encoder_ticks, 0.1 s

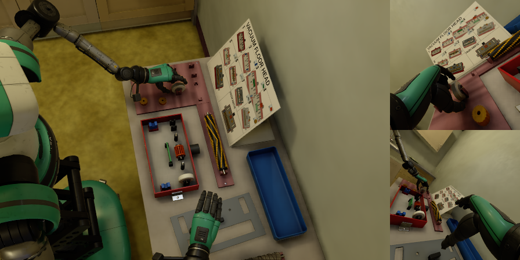R joints 6 41 1 97 111 -61 -74, 481 -224 950, 32 56 -77, 36 68 64, 96, tips 15 -12 123, 21 106 124, 4 106 125, -13 107 122, -28 104 102. L joints 47 66 -86 94 -42 -32 124, 545 321 812, 52 -3 -85, -85 4 -52, 43, tips 15 -7 125, 15 -87 126, 6 -43 74, -10 -41 66, -21 -39 59. Torso joints 309. Base. Camera 295 -560 2171, 17 44 -88, 96 -27 5
2112,2511,2059,3146,3316,1357,1206,96,15,-12,123,21,106,124,4,106,125,-13,107,122,-28,104,102,2588,2798,1066,3122,1567,1680,3462,43,15,-7,125,15,-87,126,6,-43,74,-10,-41,66,-21,-39,59,309,0,0,2048

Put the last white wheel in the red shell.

2113,2511,2058,3146,3316,1357,1206,96,15,-12,123,21,106,124,4,106,125,-13,107,122,-28,104,102,2583,2786,1068,3106,1558,1682,3469,43,15,-7,125,15,-87,126,6,-43,74,-10,-41,66,-21,-40,58,309,0,0,2048
